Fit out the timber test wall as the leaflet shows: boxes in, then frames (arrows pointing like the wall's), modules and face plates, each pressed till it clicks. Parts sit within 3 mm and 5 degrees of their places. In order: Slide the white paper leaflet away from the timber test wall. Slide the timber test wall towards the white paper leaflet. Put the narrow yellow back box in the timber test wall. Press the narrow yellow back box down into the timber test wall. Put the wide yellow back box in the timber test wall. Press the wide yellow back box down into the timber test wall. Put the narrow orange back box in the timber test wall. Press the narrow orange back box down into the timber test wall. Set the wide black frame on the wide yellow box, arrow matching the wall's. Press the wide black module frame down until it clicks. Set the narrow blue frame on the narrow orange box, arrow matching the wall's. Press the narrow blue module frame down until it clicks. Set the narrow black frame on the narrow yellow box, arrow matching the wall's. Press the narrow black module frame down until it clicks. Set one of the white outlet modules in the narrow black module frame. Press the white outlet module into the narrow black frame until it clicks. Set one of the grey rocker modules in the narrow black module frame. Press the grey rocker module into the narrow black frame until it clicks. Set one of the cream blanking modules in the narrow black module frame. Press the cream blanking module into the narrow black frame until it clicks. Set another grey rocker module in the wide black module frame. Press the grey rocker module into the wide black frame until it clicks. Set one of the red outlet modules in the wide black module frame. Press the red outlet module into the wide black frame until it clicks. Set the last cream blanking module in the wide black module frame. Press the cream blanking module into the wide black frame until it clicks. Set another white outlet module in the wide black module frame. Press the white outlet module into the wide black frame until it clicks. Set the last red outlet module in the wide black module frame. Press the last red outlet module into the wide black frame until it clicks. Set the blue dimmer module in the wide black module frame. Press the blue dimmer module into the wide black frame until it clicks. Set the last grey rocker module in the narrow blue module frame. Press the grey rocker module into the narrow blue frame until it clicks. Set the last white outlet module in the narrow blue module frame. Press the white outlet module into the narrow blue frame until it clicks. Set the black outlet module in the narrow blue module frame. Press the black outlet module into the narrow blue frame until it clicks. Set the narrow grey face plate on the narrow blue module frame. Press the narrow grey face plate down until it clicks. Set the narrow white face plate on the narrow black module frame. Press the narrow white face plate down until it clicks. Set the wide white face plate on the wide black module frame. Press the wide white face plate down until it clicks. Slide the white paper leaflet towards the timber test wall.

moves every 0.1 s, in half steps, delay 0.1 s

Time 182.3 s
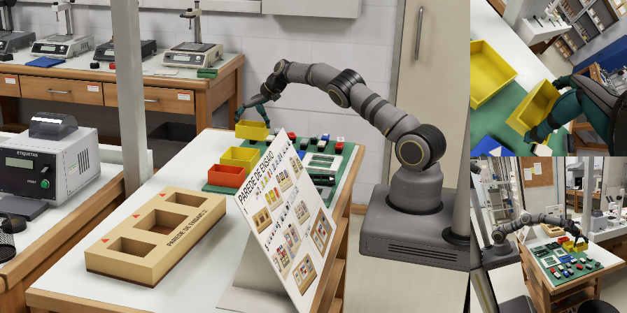C522 R513667742500600500405500532080t513485601i517594601m503594603e576616667

hold
R502498501t499506501i500492503
hold
hold
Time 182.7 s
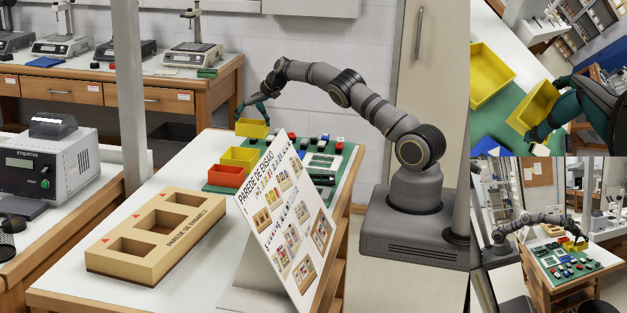C522 R513666742500600500405500532080t513486601i518595601m503594603e576616667

B500502500
B500510500
Rt498504501i500490503 B500522500
B500534500
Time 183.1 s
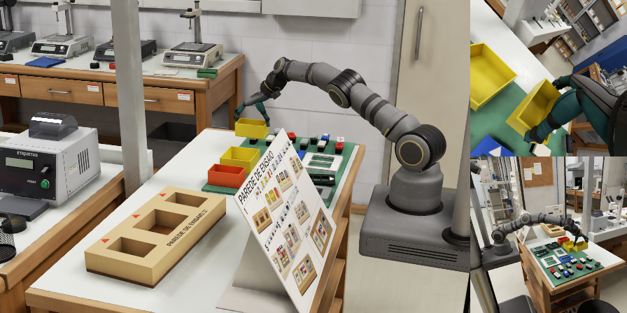C522 R513667741500600500405500532080t513486601i518595601m503594603e575616666

B501545500
B501555500
B501563500
B500568500
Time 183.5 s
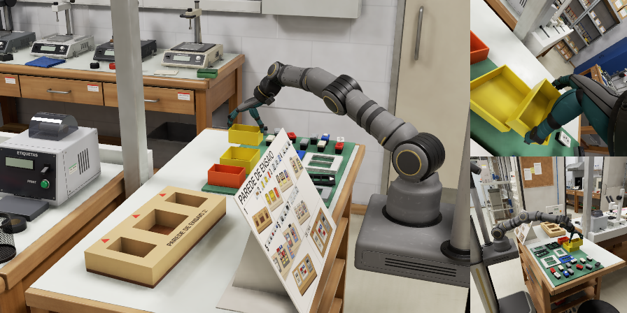C522 R505667720500600500405500532080t512485600i518594601m503594603e568616645

B501571500
B501573500
B501572500
B500569500
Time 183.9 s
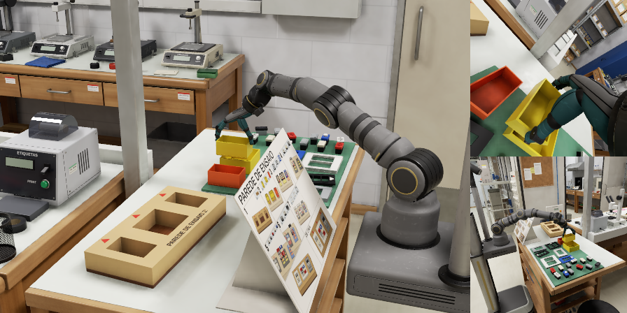C522 R497666696500600500405500532080t512485600i518594601m503594603e560616625

B501564500
B501557500
B501548499
B500537499
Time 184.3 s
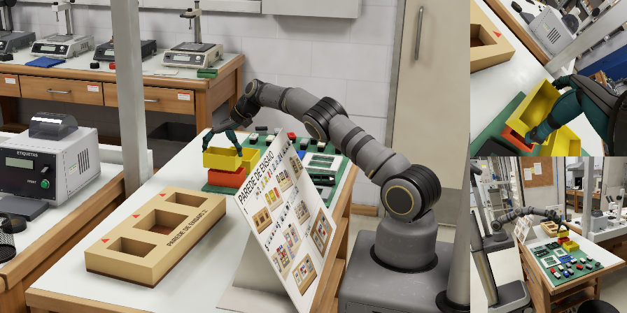C522 R487666671500600500405500532080t512485600i518594601m503594603e550616596

B500526500
B500513500
hold
hold
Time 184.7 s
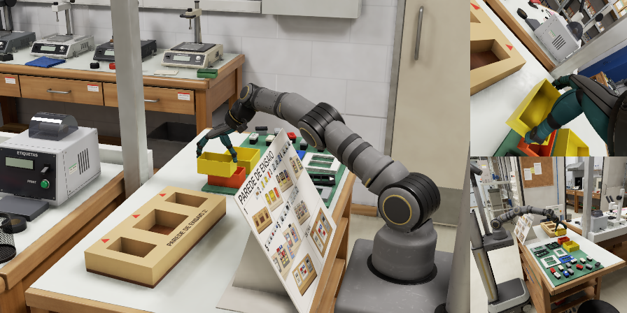C522 R486666665500600500405500533080t512485600i518594601m503594603e548616590

hold
hold
hold
hold
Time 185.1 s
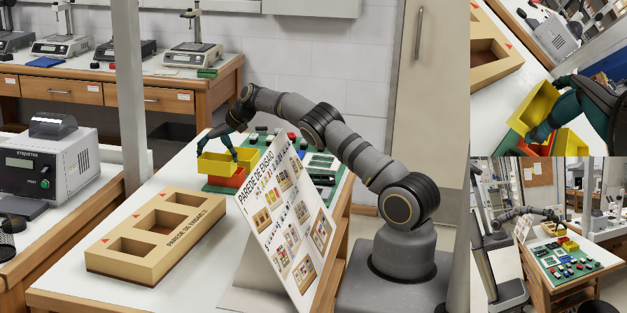C522 R486666665500600500405500533080t512485600i518594601m503594603e548616590

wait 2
Rt500504501i499491503m500495501e509494505
hold
Re517490511
hold
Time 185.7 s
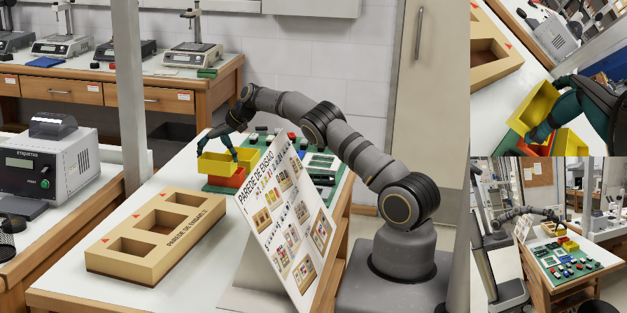C522 R486666665500600500405500533080t513485600i517593601m503593603e549615591

hold
hold
hold
R498498496
R491498480
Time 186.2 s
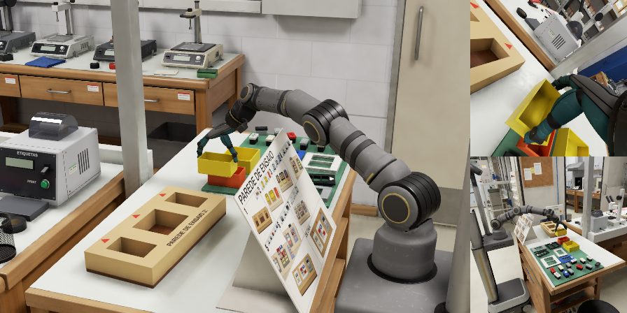C522 R486666665500600500405500533080t513484600i517593601m503593603e550615591

R480496458
R464496421
R449496391503502500500
R438496367
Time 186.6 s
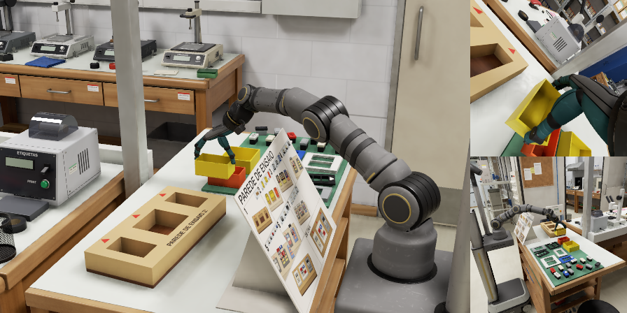C522 R483666660500600500405500533080t513484600i517593601m503593603e549610587

R434496353503504500500
R431496348503504500500
R429496346503504500500
R429498346504504498500
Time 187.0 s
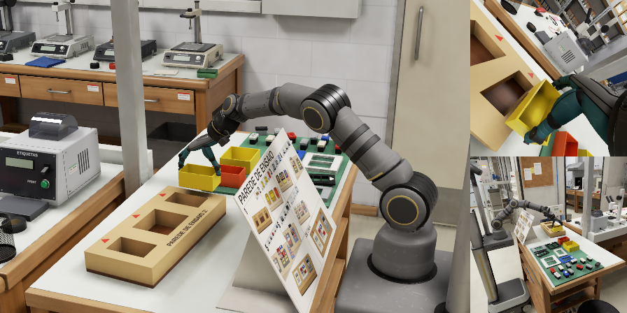C522 R473666638500600502406499535080t513484600i517593601m503593603e547600572

R429498346504504498500
R428498348504504498500e480496404
R428496348504504501500e480504404
R429496349504504501500t498505501i501491503e478514404
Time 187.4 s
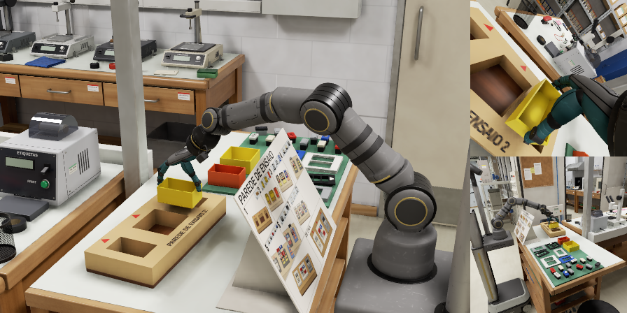C522 R461666613501600505407499537080t513484600i517593601m503593603e545596558

R429496349504504501500
R429498349
R431498353503502500500
R439498370503502500500
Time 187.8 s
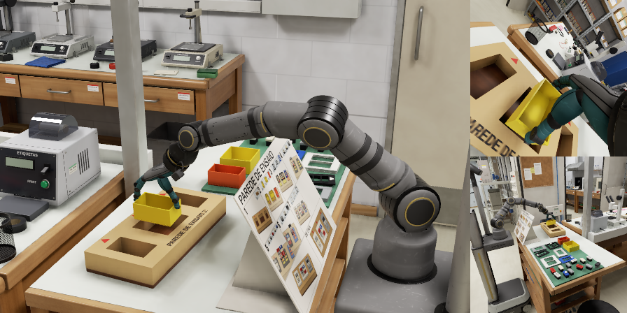C522 R449665589501600507408498539080t512484600i518593602m504593603e541599543

R449500391
R465504422502502501500
R478510448
R487510471
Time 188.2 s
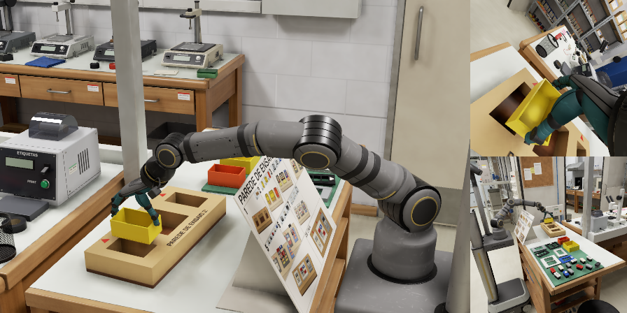C522 R439666569501600508408497540080t512484600i519593602m504593603e537606532

R494510485
R497506495t500505502i499491503
hold
hold
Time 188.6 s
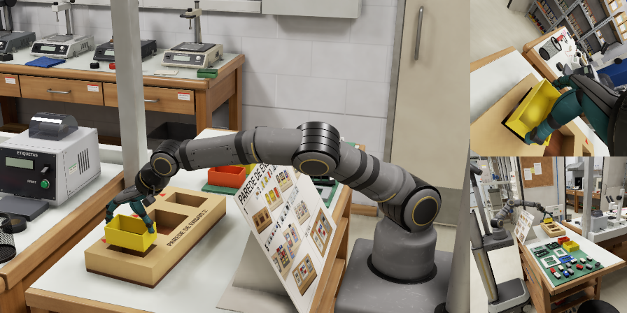C522 R438667566500600508408497540080t512484600i518593602m504593603e537607531

hold
hold
R501498506497502500500
R499500507495504503500
R499504507
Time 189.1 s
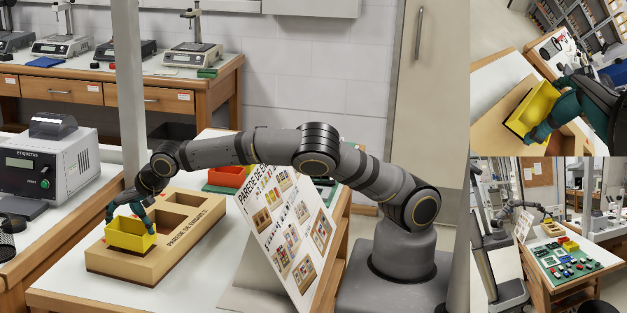C522 R438667566500600508409497540080t513484600i518593602m503593603e537607532

R501508506
R500510503
R500510503
R500508503
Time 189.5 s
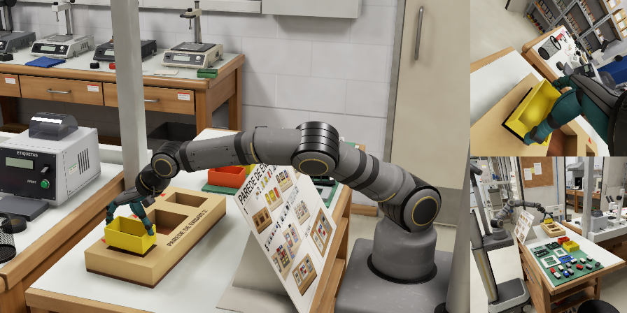C522 R438669566499600506409497542080t513484600i518593602m503593603e537607532

R502506501
R503504500
R503502497496500499500
R503504500491500498500
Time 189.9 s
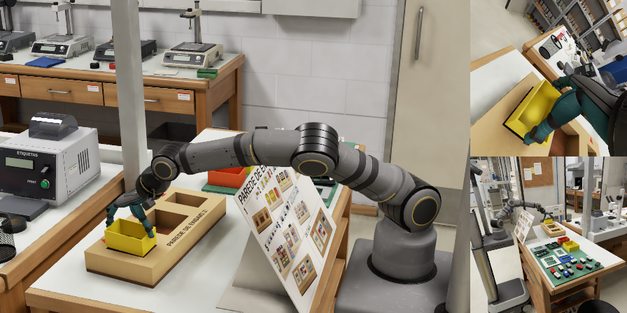C522 R438670566499600506409497542080t513484600i518593602m503593603e536607532

R502508504487500497500
R501512508486500499500
R500518510487500500500
R499524507
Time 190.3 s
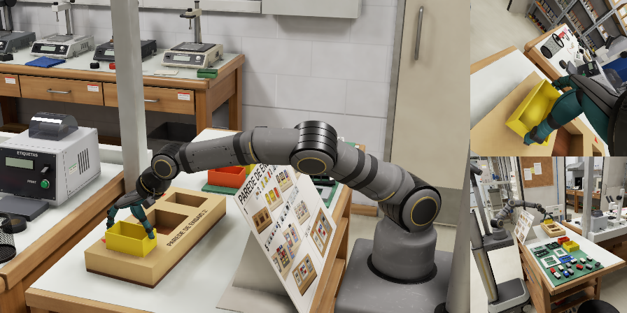C522 R438671566500600501409500542080t512484600i518593602m503593603e536607534

R499530504
R500528503
R500526503
R500522503
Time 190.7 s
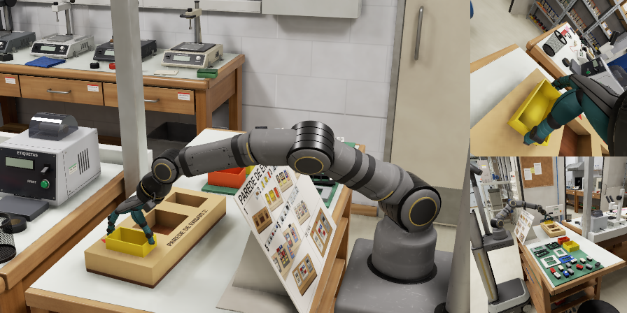C522 R438676567500600497409501542080t513484600i518593602m503593603e535609536

R500516503
R502510501
hold
hold
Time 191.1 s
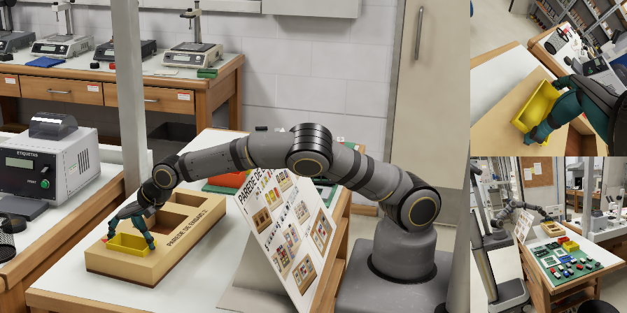C522 R438679567500600497409501542080t513484600i518593602m503593603e534609536

hold
Rt500503501i499496502m500498501
R502498501t500499500i500500501m500499500
Rt500499499i500501499m500501499
Rt500498499i500501499m500502499
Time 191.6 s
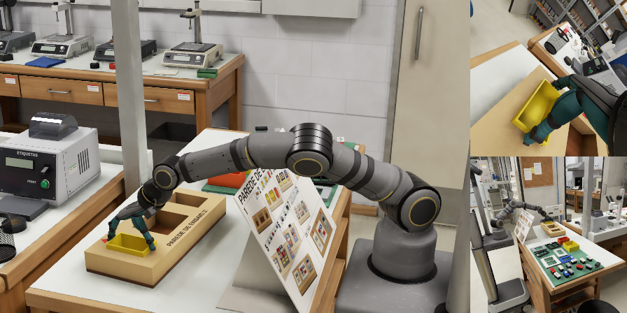C522 R438679567500600497409501542080t513483600i518595602m503593603e534609536

Rt499498498i500501498m500503498
R499496502t500498498i500503498m500503498
R499492502m500503499
R500486503m500502499
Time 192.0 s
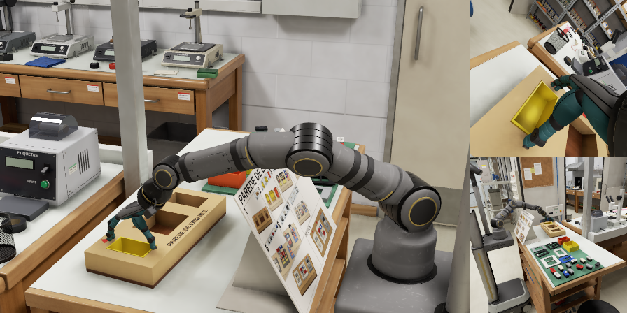C522 R438679567500600497409501542080t512480598i518596600m503597601e534609536

R502484501
R502486501t500502502i500498502m500497502
R502490501t500507505i500492505m500492505
R500492503t500510506i500494504m500494504
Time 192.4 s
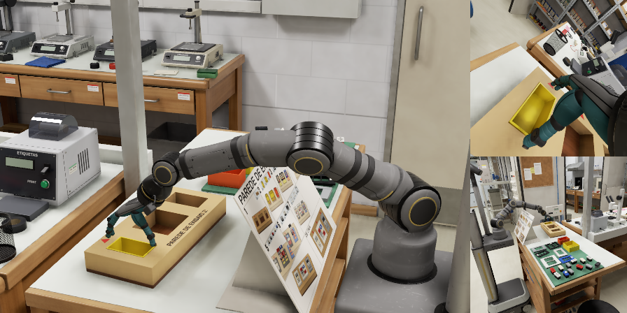C522 R438676567500600497409501542080t513481599i518597600m503596601e535609536

Ri500492504m500495503
Rt500508502m500498500
Rt500518504i499488504m500494501
Rt500503501i500498501m500498501
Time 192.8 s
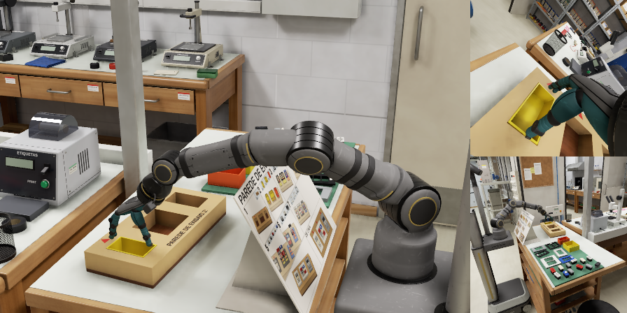C522 R438676567500600497409501542080t513492604i518588605m503590605e535608536

Rt500515502i499491502m500493501
R500500500t500495499i500503499m500499500
R503506500503500500500t500492498i500505499m500501500
R504512498506498499500
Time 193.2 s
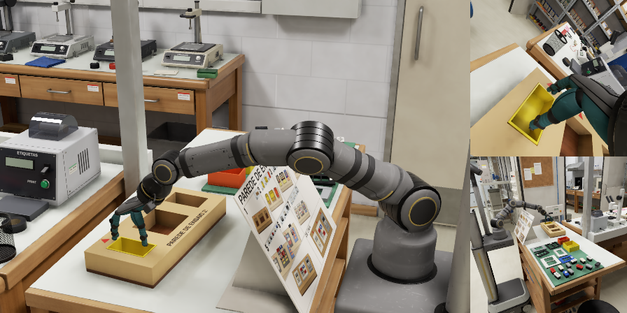C522 R438676567500600497409501542076t513497605i517585606m503586606e535608536

R504516498
R503516500t500497499
R502516501
R502514501
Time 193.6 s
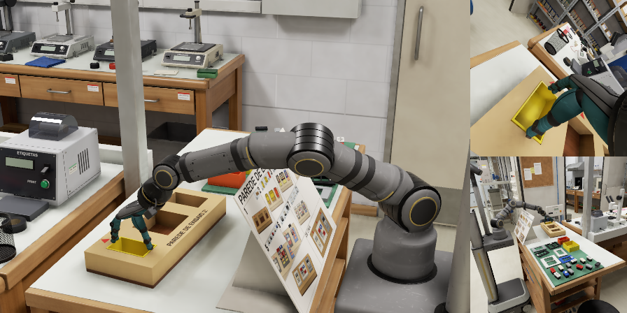C522 R438678567500600500409500541080t512491604i518586605m503588606e535609535

R502514501
R502516501m500501500
hold
hold
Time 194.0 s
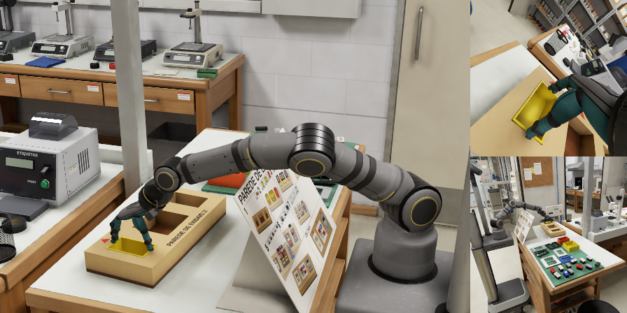C522 R438679567498600501409498541080t512490603i518586605m504588605e535609535

R499514502
hold
Rt501501500
hold
R502506501t501498500i500504499m500504501
R502494501
R500480503m500505501
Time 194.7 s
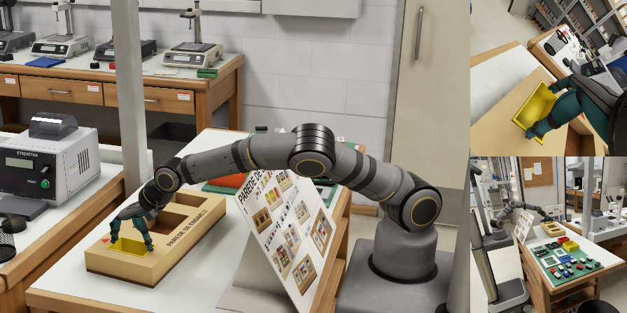C522 R438679566498600501409498541080t513490603i518587605m503588605e535609535

R497466503t500494497i500507496m500509496
R500464503t500489494i500512493m500512492
R502474501t498489494i500511493
Rt497493495m500505495
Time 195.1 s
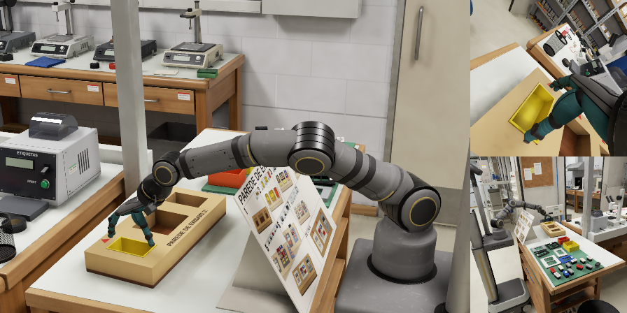C522 R438675567500600500409500541080t513484601i518595601m503598602e535608535

Rt500497497m500501498
hold
hold
B500497500
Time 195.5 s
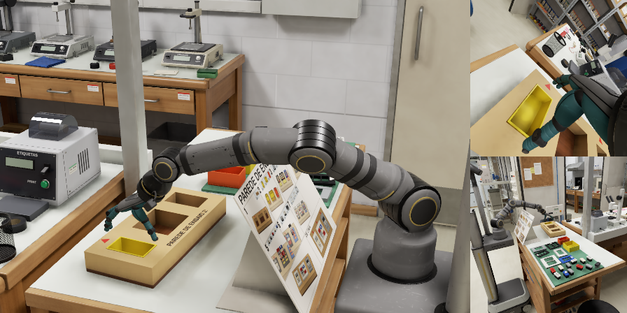C522 R438673567500600500409500541080t513477596i518602596m503602597e536607535

B500486500
B500471501
B499456501
B499445501
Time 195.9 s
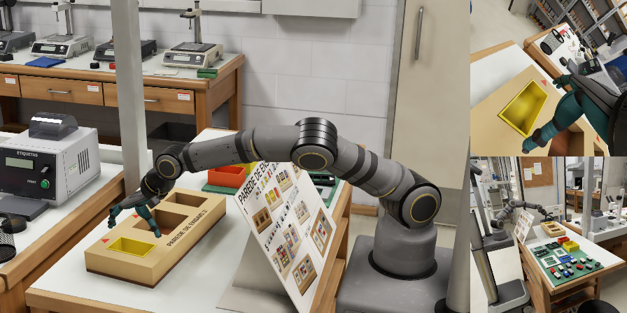C522 R440673573500600500409500541080t512477596i518602596m503602597e537607540

B499438501
B500436501
B500438501
B500445501
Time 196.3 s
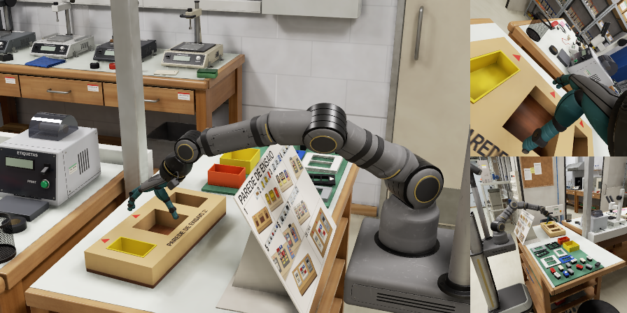C522 R450673598500600500409500541080t512477596i518602596m503602597e547607567

B499456501
B499471500
B500486500
hold
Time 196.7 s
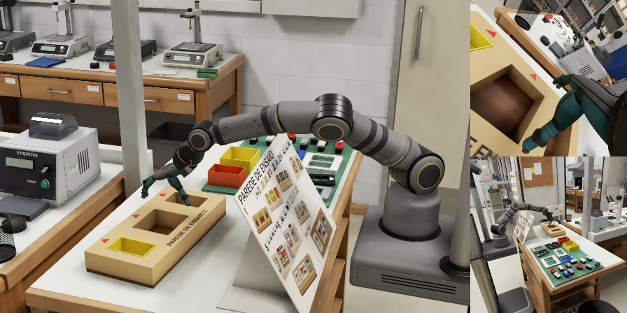C522 R454673611500600499409500541080t512477596i518602596m503602597e551607578

hold
hold
hold
R511498522
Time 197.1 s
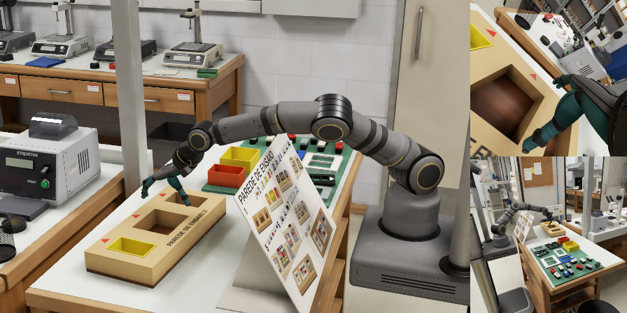C522 R454673610500600500409500540080t512477596i518602596m503602597e551607579

R520500545
R538500583500498500500
R553500613
R565500636500496500500
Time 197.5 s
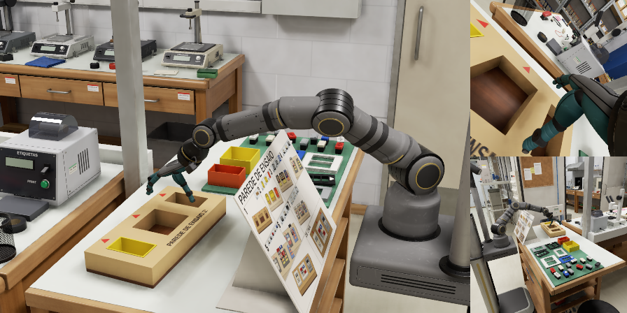C522 R458674620500600500408500540080t512477596i518602596m503602597e553604584

R572500646
R572498652500496500500
R574498653500496500500
R572498655500496500500
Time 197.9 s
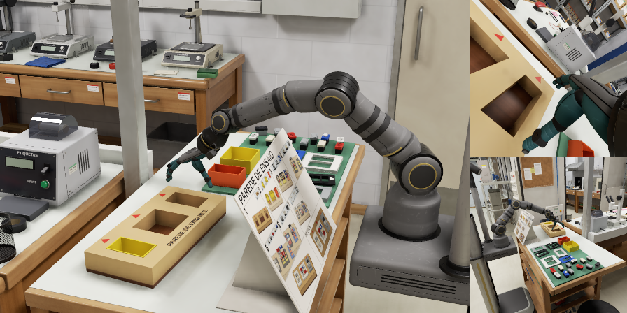C522 R469674641500600500408500538080t512477596i518602596m503602597e557599594

R574500653500496500500e523500586
R572500655500496500500e520510583
R574500653500494500500
R572500655
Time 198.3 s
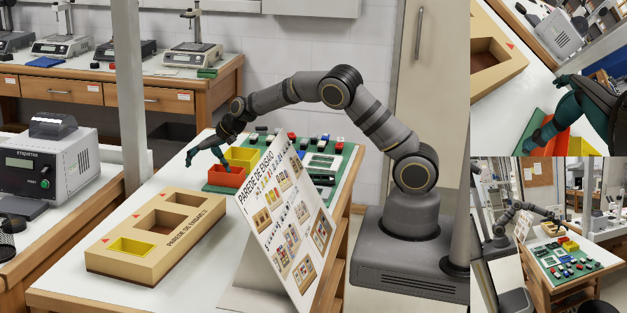C522 R482674668500600500407500536080t512477596i518602596m503603597e561599612

R574502653500494500500
R574500653
R572500649500496500500
R563500632
